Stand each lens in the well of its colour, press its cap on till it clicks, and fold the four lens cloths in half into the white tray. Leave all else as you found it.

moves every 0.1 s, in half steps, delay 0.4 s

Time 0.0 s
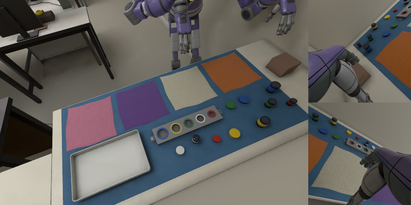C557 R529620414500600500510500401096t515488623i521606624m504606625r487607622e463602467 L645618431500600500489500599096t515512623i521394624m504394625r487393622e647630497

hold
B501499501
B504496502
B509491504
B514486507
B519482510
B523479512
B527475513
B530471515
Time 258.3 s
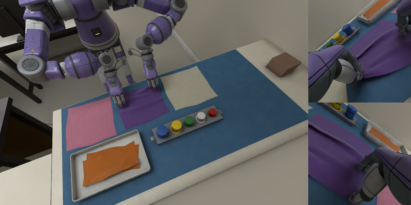C557 R440664364500600499525499403065t514506624i521584626m504588625r488582621e365599361 L481658381500600499476501597000t514447621i521436625m504435624r488438622e523602464

Rt501510499
Rt501511499i500495500m500494500r500496500
Rt501511499i500496500m500495500r500496500
Rt501511499i500495500m500495500r500496500
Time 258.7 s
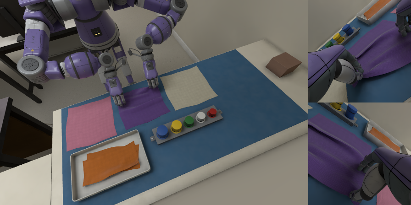C557 R440664364500600500525500403056t515512625i521581626m504585625r488581621e365599361 L481658381500600499476501597000t514447621i521436625m504435624r488438622e523602464

Rt501509499i500495500m500495500r500496500
Rt501508499i500494500m500495500r500496500
R497508501t500508499i500494499m500495500r500496500
Rt500506499i500494499m500494500r500496500
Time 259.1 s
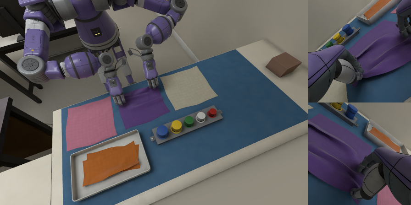C557 R440664364500600500525500403045t515518624i521577625m504579625r488577621e365599361 L481658381500600499476501597000t514447621i521436625m504435624r488438622e523602464

Rt500505499i500494499r499496500
Rt500505499m500494499
Rt500504500i500497500r500497500
Rm500493499
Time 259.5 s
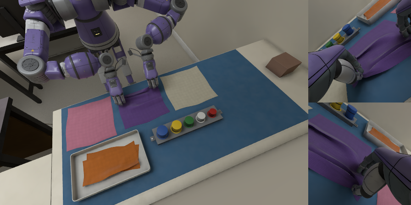C557 R440664364500600499525499403033t516526623i521573625m504575625r488571621e365599361 L481658381500600499476501597000t514447621i521436625m504435624r488438622e523602464

Rt500502500i500498500r500498500
Rt500503500i500497500m500493500r500498500
R498508504r500498500
Rt500503500i500497500m500494500r500498500
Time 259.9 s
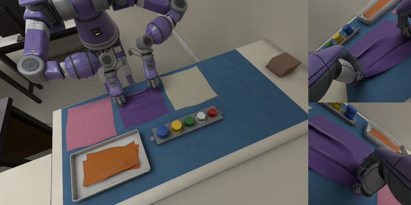C557 R440664364500600499525499403024t516531623i521568624m504573625r487567621e365599361 L481658381500600499476501597000t514447621i521436625m504435624r488438622e523602464

R498508504t500504499i500497499m500493499r500497500
hold
Rt500504499i500498500m500493499r500498500
hold
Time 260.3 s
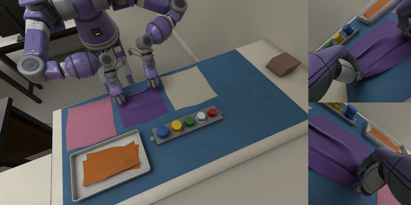C557 R440664364500600499525499403020t516533623i521565625m504570625r488565621e365599361 L481658381500600499476501597000t514447621i521436625m504435624r488438622e523602464

Rr500499500
Ri500498500m500493500r500498500
Rt500501500
Rm500493499
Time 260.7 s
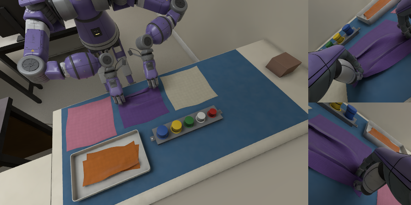C557 R440664363500600499525499403014t516536622i521562624m504569625r488562621e365599361 L481658381500600499476501597000t514447621i521436625m504435624r488438622e523602464

Rt500502500i500499500r500499500
Ri500499500m500493499r500499500
Rt500502500i500498500r500498500
Rm500493499
R496508507t500502500r500498500
Rt500502499i500498499m500493498
Rm500493499r500498500
Rt500502499
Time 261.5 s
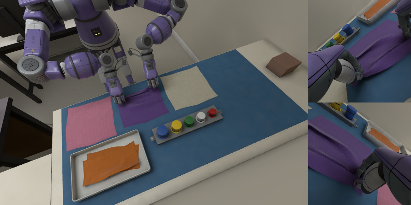C557 R441664363500600499525499403007t516540622i521559624m504566625r488558621e365599361 L481658381500600499476501597000t514447621i521436625m504435624r488438622e523602464

hold
hold
Rt500505499i500497500
Rt501512495i499493497m501492497
Rt501516493i499490496m501491497
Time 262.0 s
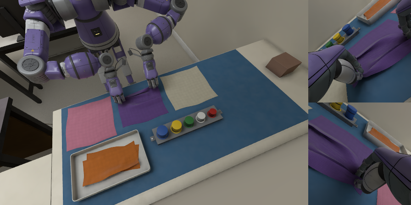C557 R440664363500600499525499403005t516540622i521557624m504562625r488556621e365599361 L481658381500600499476501597000t514447621i521436625m504435624r488438622e523602464

Rt501516493m501490497
R498506504
hold
Ri500489496r500499500
Rt501515493
hold
